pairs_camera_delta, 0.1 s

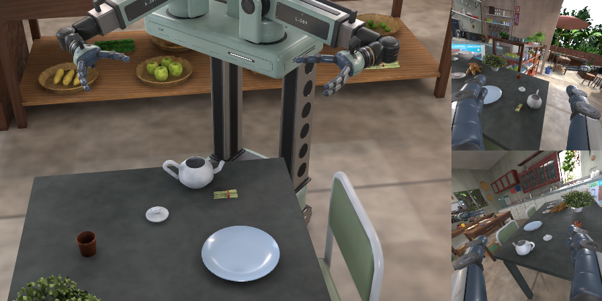R -358 -234 1856, 61 51 -61, -77 57 -29, 126, tips 0 -75 146, 12 74 147, -12 74 147. L 241 -208 1702, -90 32 -30, -43 -62 66, 126, tips 0 75 145, 12 -74 147, -12 -74 147. Camera 1149, -1 -82 -58

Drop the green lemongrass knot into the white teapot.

R: position x=+0 y=+0 z=+0 | L: position x=-1 y=+0 z=+0 thumb thumb_x=+0 thumb_y=-1 thumb_z=+0 index index_x=+0 index_y=+1 index_z=+0 middle middle_x=+0 middle_y=+1 middle_z=+0
